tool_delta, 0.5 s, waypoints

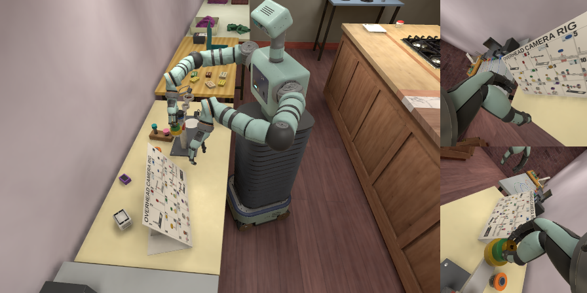R -227 722 906, 0 100 1, -14 1 -99, 22, tips 13 22 104, 18 56 105, 3 58 105. L -94 693 649, 7 100 -3, 56 -1 83, 59, tips 13 -3 105, 18 -75 105, 3 -75 106. Base. Camera 1762, -1 70 71, 100 1 0

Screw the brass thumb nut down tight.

R499502501500501620485t500503499i500497499m501498499 L500500500500500500501t500500500i500500500m500500500
